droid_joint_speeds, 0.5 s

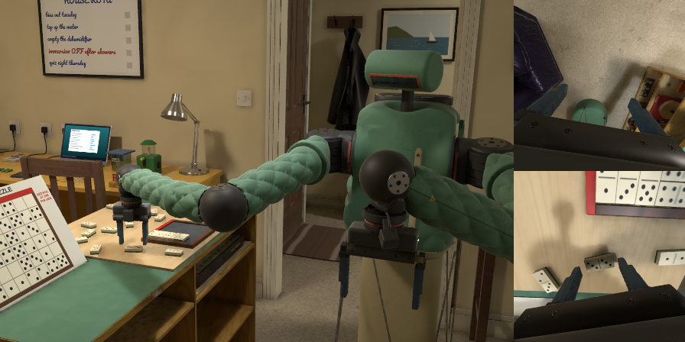R joints 85 8 96 115 97 88 38, 359 -795 45, 0 0 -100, -30 95 0, 66. L joints 78 21 -58 84 74 -116 56, 873 54 242, 0 0 -100, 0 -100 0, 110. Torso joints 561. Base. Camera 1747 164 652, -91 -35 -22, -36 93 1

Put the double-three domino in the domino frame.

[-0.02, 0.00, 0.03, -0.01, 0.03, -0.02, 0.00, 0.40, 0.00, 0.00, 0.00, 0.00, 0.00, 0.00, 0.00, 0.00, 0.000, 0.000, 0.000, 0.000]
